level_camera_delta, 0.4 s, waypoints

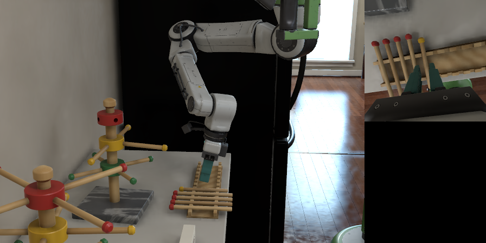R 63 604 1483, -21 98 2, 11 0 99, 22. Base. Camera 671, 0 28 96, 100 1 0

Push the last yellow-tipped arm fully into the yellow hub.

R492534501500500500499 B500500500
